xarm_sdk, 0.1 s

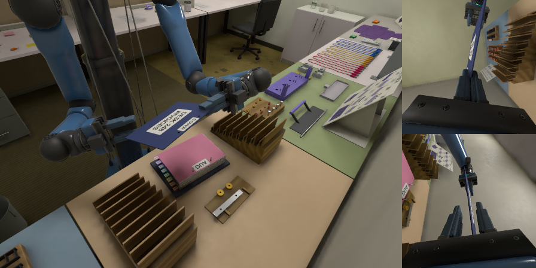R 428 -170 254, 52 82 24, -34 -6 94, 32. L 553 -14 309, -8 -99 -8, 34 5 -94, 6. Base. Camera 869 -364 656, -50 53 -68, 70 72 5
right.set_servo_cartesian([427.7, -170.3, 253.9, 75.8, 14.6, 144.3])
right.set_gripper_position(285)
left.set_servo_cartesian([553.3, -14.1, 308.6, -95.1, 19.3, 173.6])
left.set_gripper_position(56)
base.move(0.0, 0.0, 0.0)

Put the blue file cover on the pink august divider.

right.set_servo_cartesian([431.5, -165.5, 255.6, 75.9, 14.6, 144.3])
left.set_servo_cartesian([553.6, -14.2, 308.9, -95.0, 19.4, 173.6])
left.set_gripper_position(0)
base.move(0.0, 0.1, 0.0)
